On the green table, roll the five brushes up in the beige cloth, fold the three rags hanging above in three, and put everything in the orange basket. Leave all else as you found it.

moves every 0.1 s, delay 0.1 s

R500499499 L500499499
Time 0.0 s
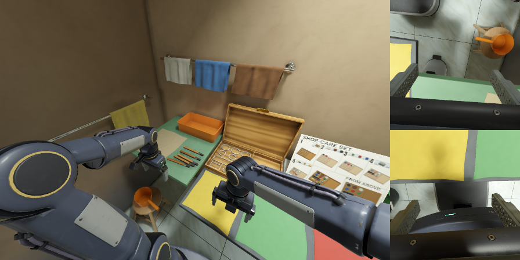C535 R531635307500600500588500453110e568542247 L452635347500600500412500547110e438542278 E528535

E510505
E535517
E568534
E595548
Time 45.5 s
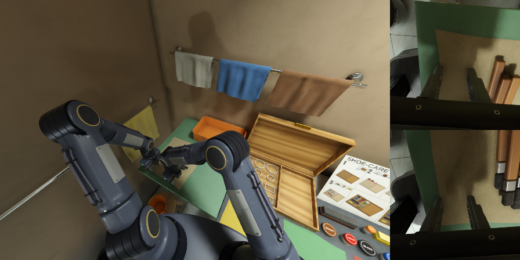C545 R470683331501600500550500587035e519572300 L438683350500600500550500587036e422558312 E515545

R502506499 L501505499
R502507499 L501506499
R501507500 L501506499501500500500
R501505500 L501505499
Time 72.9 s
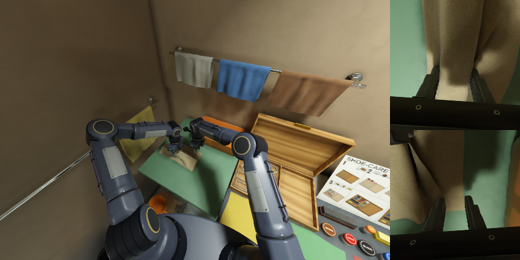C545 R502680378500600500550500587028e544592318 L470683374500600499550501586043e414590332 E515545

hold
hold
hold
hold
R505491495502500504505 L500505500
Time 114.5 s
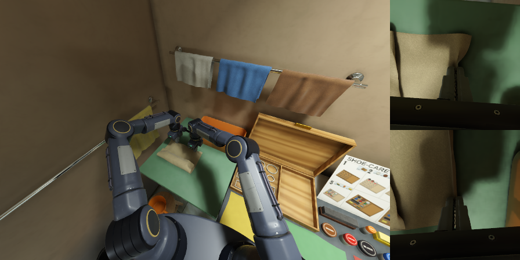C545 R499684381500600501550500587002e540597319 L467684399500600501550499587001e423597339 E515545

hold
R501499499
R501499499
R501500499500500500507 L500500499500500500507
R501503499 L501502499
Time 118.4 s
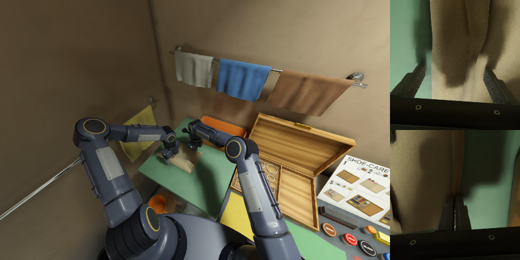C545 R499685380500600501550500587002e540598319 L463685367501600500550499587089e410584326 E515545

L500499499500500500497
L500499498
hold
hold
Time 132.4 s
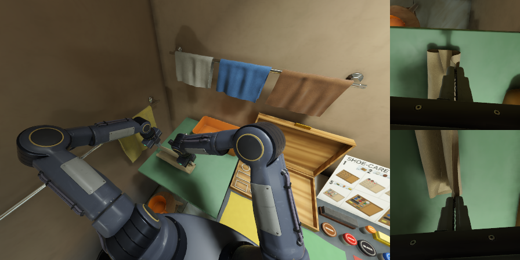C545 R491666348514596525548472583002e536562299 L442666377515596525548471583001e398573304 E515545

R493507485506500497500 L493507486506500497500e490500482
R494508487505500497500 L495508488505500497500
R494509488505500497500 L495509489505500497500
R495510490506500497500 L495509490506500497500
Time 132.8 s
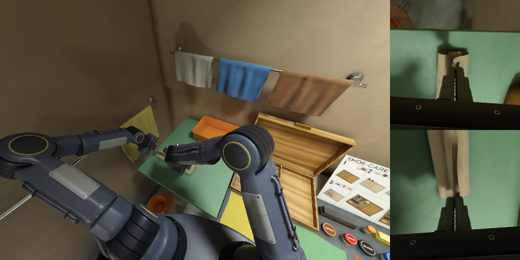C545 R488669343518593533546463580002e527561294 L439669371519592533546462580001e394572296 E515545

R496510492506500497500 L496510491506500497500
R498509493504500497500 L497509493504500498500
R498508494503500498500 L498509494503500498500
R498509494503500499500 L498509495503500498500
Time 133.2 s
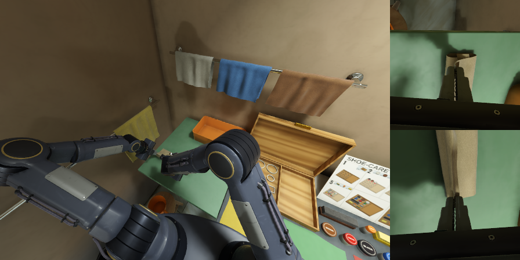C545 R486673340522589539545455577002e519562291 L437673369523589540544454577002e392572293 E515545

R498509495503500498500 L498508495503500498500
R499508496503500498500 L499508496503500499500
R500507497503500499500 L500508497503500499500
R501505498
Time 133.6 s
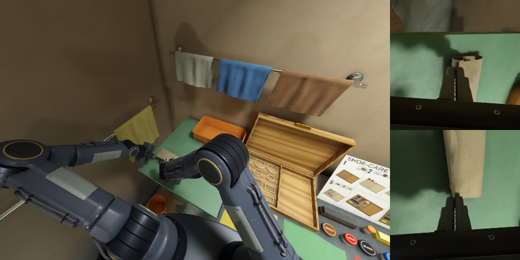C545 R485677338524587543544451575002e514564289 L436677367525587543543450575002e391574292 E515545

hold
hold
hold
R500502497 L500502498
R499505496 L499505496
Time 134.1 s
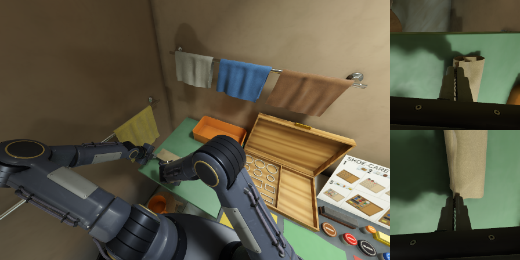C545 R485678338524587544544450575002e512565288 L436678367525586544543449575002e391574293 E515545

R498507495e496506503 L499507495
R498507495 L499507495
R499507496 L499507496
R500508497 L499508496
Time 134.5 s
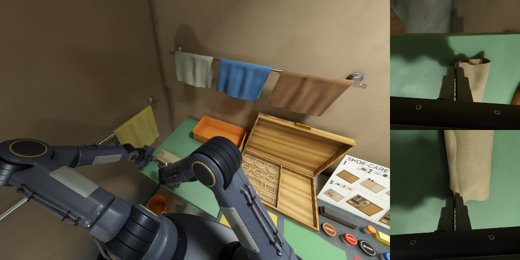C545 R484681337524587544544450575002e511566289 L435681365525586544543449575002e391574294 E515545

R500507497 L499507497
R500505497500500500522 L500505497500500500522
R500503498 L500502498
hold
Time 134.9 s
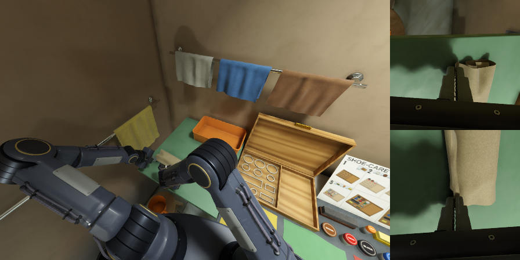C545 R484684336524587544544450575002e509568289 L435684365525586544543449575002e391575295 E515545

hold
hold
hold
hold
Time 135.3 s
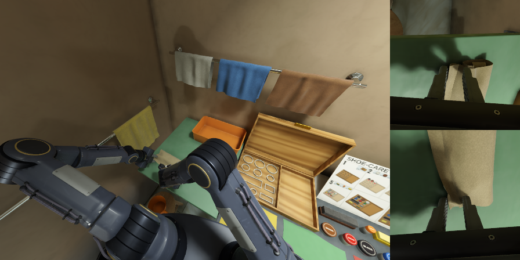C545 R484684337525586544543449574023e508568289 L435684365526586545543448574022e391575295 E515545

hold
R496494488497500501504 L495494490497500502504
R493486481496500502507 L491485484496500503507
R495479484496500503500 L493479485496500503500
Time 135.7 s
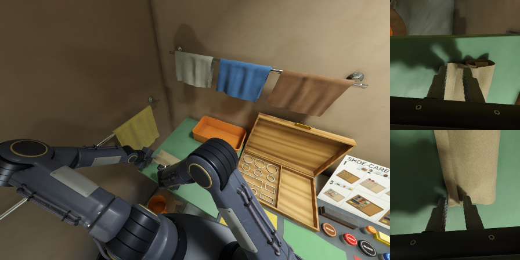C545 R483682334524587542544451576024e509568288 L433682363525587543544451575024e391574293 E515545

R499479488496500503510 L497480489495500502516
R506478493496500502500 L502483494495500503500
R512477494496500502503 L505484497494500503512
R522475492497500502500 L509485498494500504500
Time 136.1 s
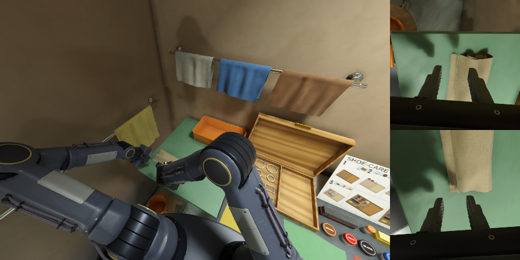C545 R484673330521590538545457578037e516561287 L432674359521591537545458579047e392569287 E515545

R530475490497500502504 L512486499494500504510
R536474489497500502500 L516487499494500504500
R539474489497500502504 L518489500494500503510
R540474489497500501500 L518492500494500503500
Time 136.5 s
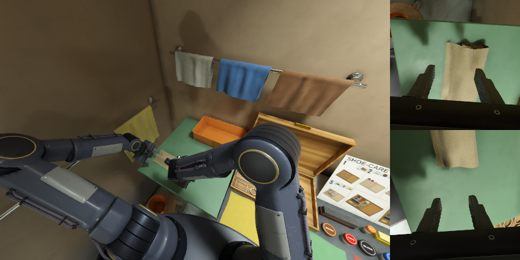C545 R497662326518593533546462580045e531551284 L438669359516595528547468582067e396565289 E515545

R539475489497501501500 L517495499494500503504
R538476490 L517497499494500504500e505504518
R537476491499500500500 L518499499494500504505
R537476491 L519500500495500503500
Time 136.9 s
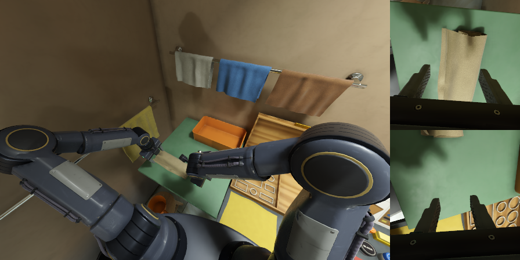C545 R512652322517594530547465581045e548543276 L445667360511597519549478584079e399565296 E515545

R539475492 L519501499495500503504
R540475492 L520500499494500504500
R540476492 L521501499494500504505
R541477492 L522502499495500503500
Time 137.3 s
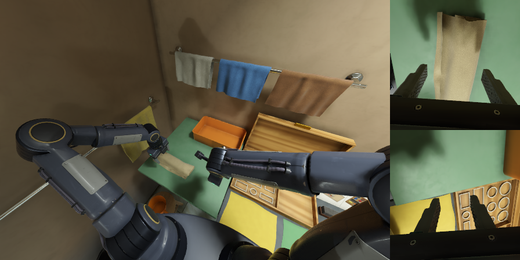C545 R528642319516594530547466581045e564539263 L453668360506599511549487586088e402567305 E515545

R542477492 L522504499495500503504
R543477493 L523505500494500503500
R541479493 L522506500495500503500
R525487495 L514504499497500502500
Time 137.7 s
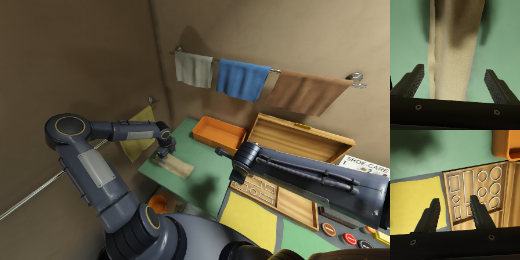C545 R546632317516594530547466581045e576538246 L462670360502600503550497587092e408571315 E515545

R509495497
L500499499
hold
hold
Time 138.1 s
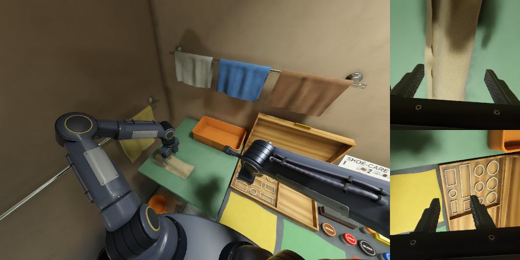C545 R550630316517594530547466581045e579538240 L464671360500600501550499587092e410573318 E515545

hold
L502505499500500500497
L503511498
L503514498
R501499499 L503514498e499511508
